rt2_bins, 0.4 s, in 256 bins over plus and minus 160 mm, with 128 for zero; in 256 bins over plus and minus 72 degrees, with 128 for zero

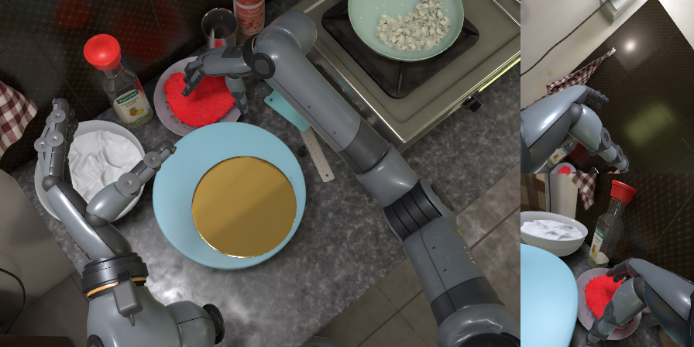R 698 -242 73, -10 28 -96, 87 48 5, 96, tips 17 -13 122, 29 106 123, 6 107 125, -18 107 121. L 558 -36 467, 53 -85 -1, -85 -53 -5, 96, tips 17 13 122, 29 -106 124, 6 -107 125, -18 -107 121. Camera 297 -28 977, 24 -20 -95, -62 -79 1

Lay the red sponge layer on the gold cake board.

0 127 128 102 128 128 128 0 128 128 128 128 128 128 128 128 128 128 128 128 128 128 128 128 128 128 0 128 128 128 128 128 128 128 128 128 128 128 128
